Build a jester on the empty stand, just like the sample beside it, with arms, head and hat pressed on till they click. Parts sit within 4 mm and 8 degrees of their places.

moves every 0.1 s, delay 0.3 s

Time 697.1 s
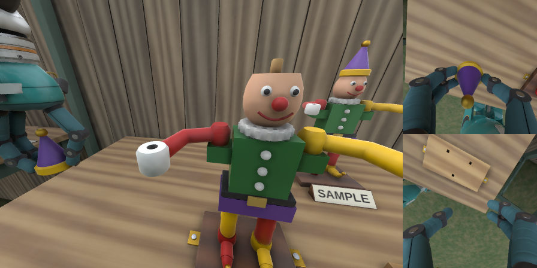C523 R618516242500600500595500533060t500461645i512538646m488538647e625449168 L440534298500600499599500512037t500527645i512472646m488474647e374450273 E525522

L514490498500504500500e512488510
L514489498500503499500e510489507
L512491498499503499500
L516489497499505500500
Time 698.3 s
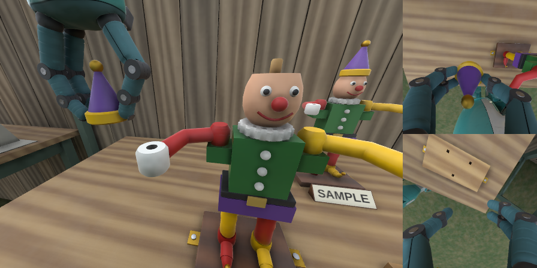C523 R618516242500600500595500533060t500461645i512538646m488538647e624449168 L473511293499600499598501480037t500527645i512472646m488474647e400432292 E525522

L544468493500512500500
L544468493500512499500
L544469492499511499500
L544473493499510500500
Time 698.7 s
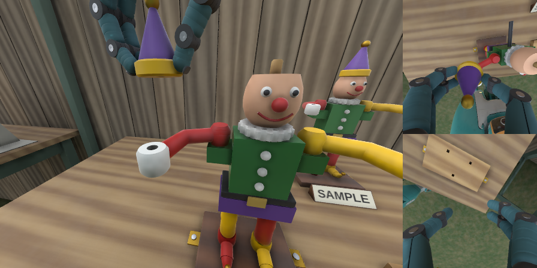C523 R618516242500600500595500533060t500461645i512538646m488538647e624449168 L492497290499600499593500463037t500527645i512472646m488474647e418421295 E525522

L542487493500508500500e543493497
L536503494500505500500e537497498
L521516497
L507519499
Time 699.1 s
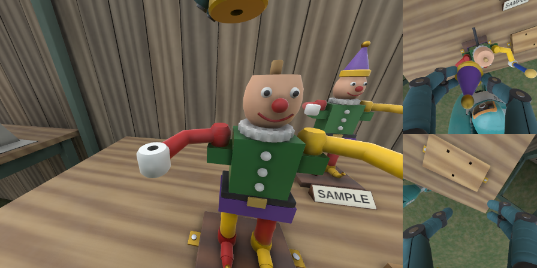C523 R618516242500600500595500533060t500461645i512538646m488538647e625449168 L511485287499600498586500449037t500527645i512472646m488474647e436416295 E525522

L500515500500500499500
hold
hold
hold
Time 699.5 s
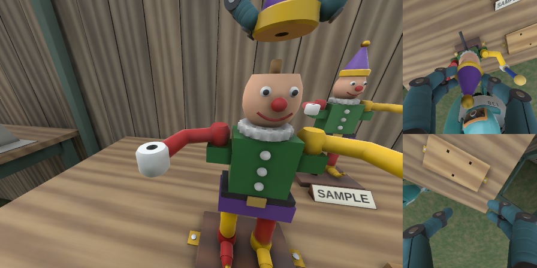C523 R618516242500600500595500533060t500461645i512538646m488538647e625449168 L519491286499600498584500446037t500527645i512472646m488474647e447417296 E525522

L501504501502500501500
L501507501503500502500
L501507500503500501500
L501506500
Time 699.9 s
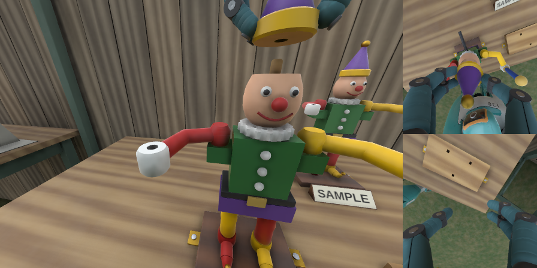C523 R618516242500600500595500533060t500461645i512538646m488538647e624449168 L519491286499600499584500446037t500527645i512472646m488474647e447417296 E525522

L500506500
L499506500
L500507500
L500508500
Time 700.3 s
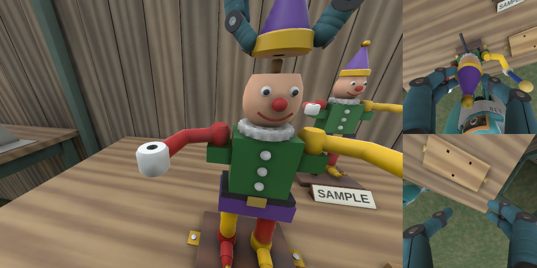C523 R618516242500600500595500533060t500461645i512538646m488538647e624449168 L520495286498600502584503446037t500527645i512472646m488474647e449417296 E525522

L500509500
L500509500
L500509500
L500510500
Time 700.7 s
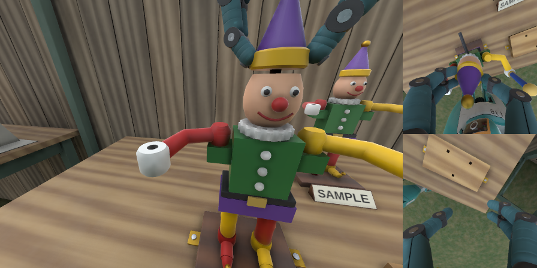C523 R618516242500600500595500533060t500461645i512538646m488538647e624449168 L520498286498600502584503446037t500527645i512472646m488474647e450418297 E525522

L500511500
L500510501499500501500
L500510501
hold
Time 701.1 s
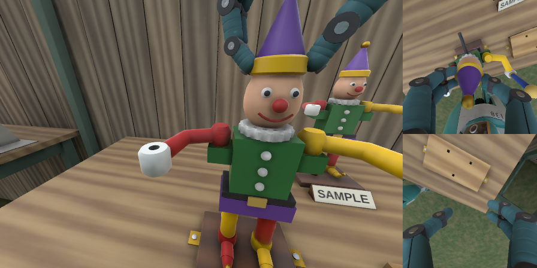C523 R618516242500600500595500533060t500461645i512538646m488538647e625449168 L520499286499600502584502446037t500527644i512472646m488474646e450419298 E525522

hold
L500506500
L500502500500500500500
L501499501
L501496500e500495496
L500496500
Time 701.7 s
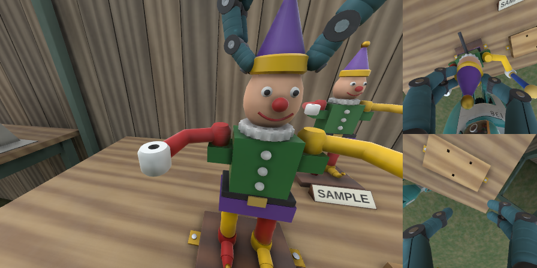C523 R618516242500600500595500533060t500461645i512538646m488538647e625449168 L520499286498600502584503446037t500527644i512472646m488474646e451419298 E525522

hold
hold
hold
L501500500t500474490i500521494m500520493
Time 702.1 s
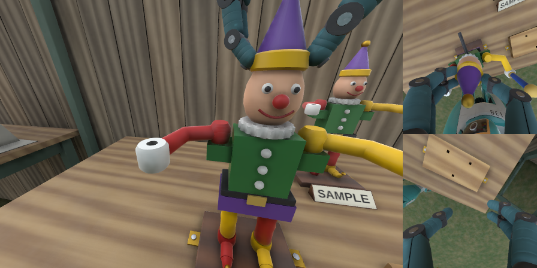C523 R618516242500600500595500533060t500461645i512538646m488538647e624449168 L520498286498600502584503446037t500527645i512472646m488474646e450418297 E525522

L501501500t500491498i500507499m500507499
L500501500t500501500i500499500m500499500
Lt500502500i500498500m500498500
Lt500503500i500497500m500497500
Lt500504500i500497500m500497500
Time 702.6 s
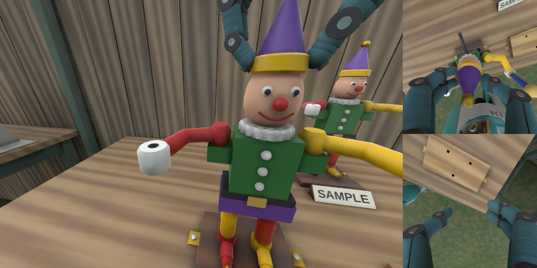C523 R618516242500600500595500533060t500461645i512538646m488538647e624449168 L520498286498600502584503446039t500528645i512471647m488473647e450418297 E525522

Lt500509500i500492499m500490499
L500498500i500494499m500489499
L500485499i500496500m500493500
L500471499m500498500
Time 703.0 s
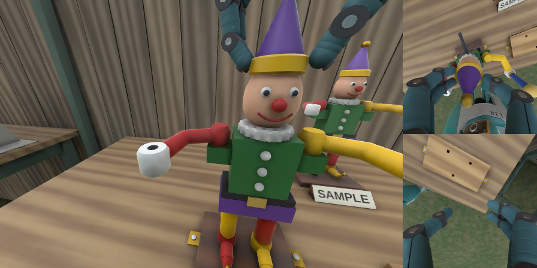C523 R618516242500600500595500533060t500461645i512538646m488538647e624449168 L520498286498600502584502446046t500532645i512467647m488469647e450418297 E525522

L499459499m500501500
L497453501
L487456506e481488490
L476466511
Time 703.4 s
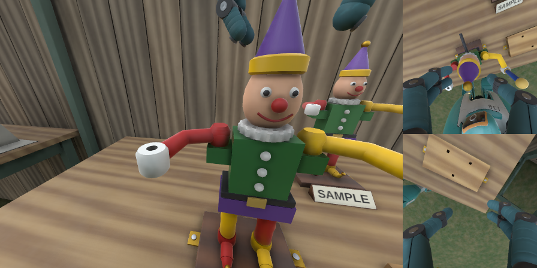C523 R618516242500600500595500533060t500461645i512538646m488538647e624449168 L520490286498600502584502446060t500539645i512462647m488461647e449416295 E525522

L466487516499500500500
L459508520
L458520522
L459524521e460516504
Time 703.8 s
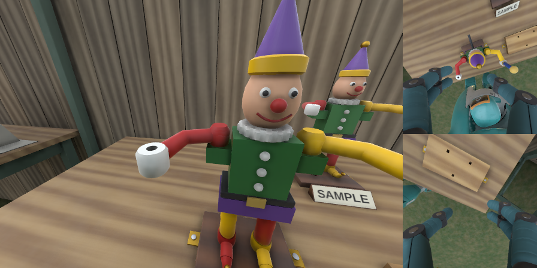C523 R618516242500600500595500533060t500461645i512538646m488538647e624449168 L513473289499600502584502446060t500539645i512462647m488462646e441412292 E525522

L460526520e461516501
L460526520e462520501
L460526521e462521499
L460526521499500500500e463521496
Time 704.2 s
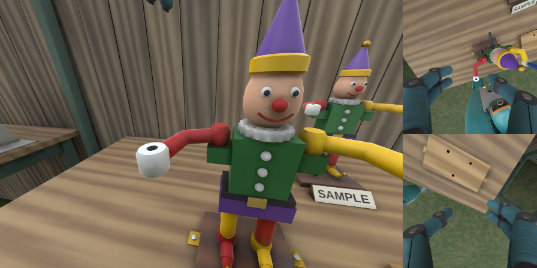C523 R618516242500600500595500533060t500461645i512538646m488538647e625449168 L495481298499600501584501446060t500539645i512462647m488462646e423418294 E525522

L460524520
L460526520
L460526521
L460526521
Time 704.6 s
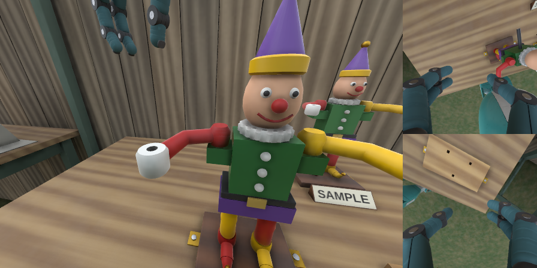C523 R618516242500600500595500533060t500461645i512538646m488538647e624449168 L477492306499600500584500446060t500539645i512462647m488462646e406427293 E525522

L460525520
L460525520500500500500
L460525520
L461525520
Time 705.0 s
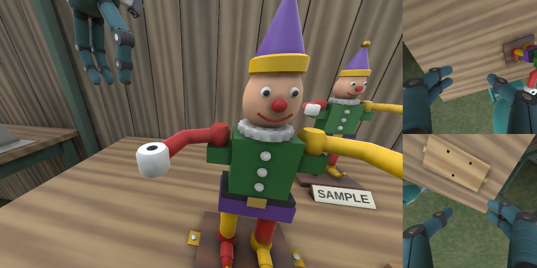C523 R618516242500600500595500533060t500461645i512538646m488538647e625449168 L460504315499600500584500446060t500539645i512462647m488462646e392437289 E525522

L466522517
L472518514
L484511508
hold
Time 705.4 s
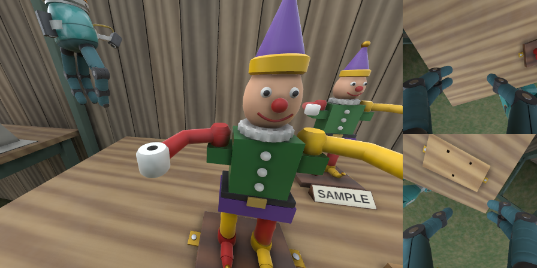C523 R618516242500600500595500533060t500461645i512538646m488538647e625449168 L442514323500600499584500446060t500539645i512462647m488462646e382444283 E525522

hold
hold
hold
E497500
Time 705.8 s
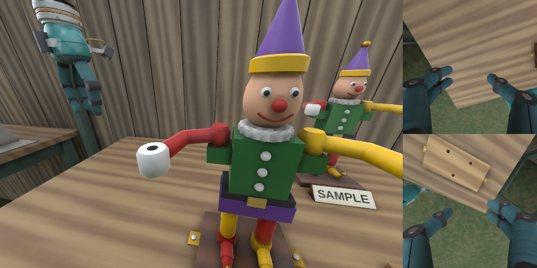C523 R618516242500600500595500533060t500461645i512538646m488538647e625449168 L437518326500600499584500446060t500539645i512462647m488462646e379447280 E525522

E481500
E451500
E419500
E397500
E396500
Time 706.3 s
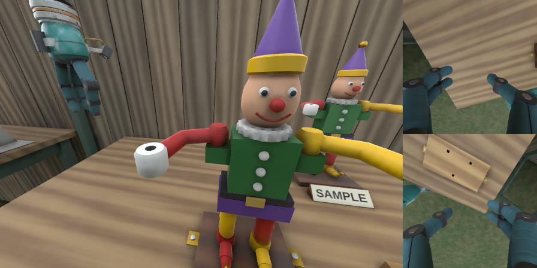C523 R618516244500600500594500534060t500461645i512538646m488538647e626449170 L435518324499600499585500448060t500539645i512462647m488462646e378447278 E524522

E416500
E449500
hold
hold
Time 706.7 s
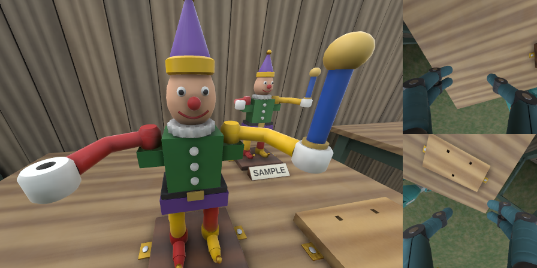C523 R604516286500600500574500567060t500461645i512538646m488538647e638449220 L404518292500600499599500483060t500539645i512462647m488462646e368447228 E502522

hold
hold
hold
hold
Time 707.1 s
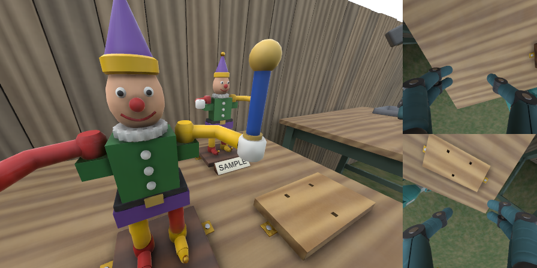C523 R592516302500600500562500579060t500461645i512538646m488538647e637449244 L394518274500600499600500500060t500539645i512462647m488462646e370447205 E492522

hold
hold
hold
hold
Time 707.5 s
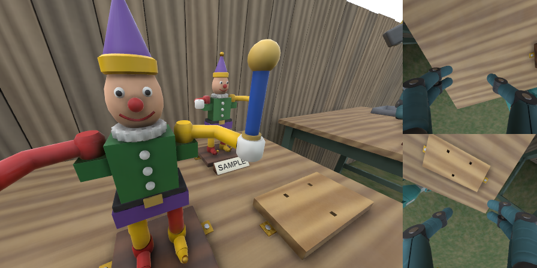C523 R592516303500600500561500579060t500461645i512538646m488538647e637449244 L394518274500600499600500501060t500539645i512462647m488462646e370447205 E492522

hold
hold
hold
hold
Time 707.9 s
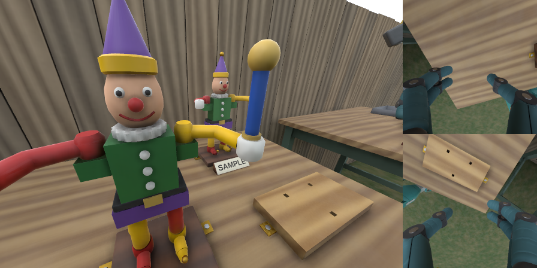C523 R592516303500600500561500579060t500461645i512538646m488538647e637449244 L394518274500600499600500501060t500539645i512462647m488462646e370447205 E492522

done
